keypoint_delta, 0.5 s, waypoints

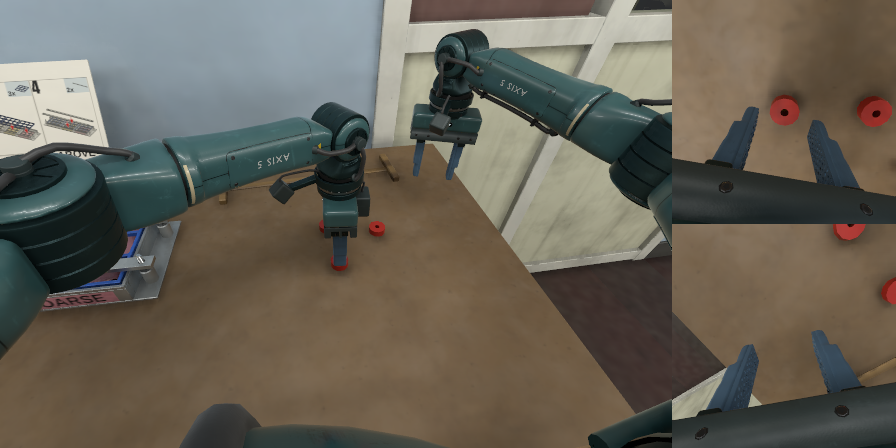R 189 358 539, 0 100 -1, -98 0 19, 52. L 5 406 382, 1 100 -1, -3 1 100, 48. Base. Head -17 43. Camera 460, 0 68 73, 100 0 0

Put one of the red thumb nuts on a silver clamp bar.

R500500500 L501513500501500501501500501 B500500500
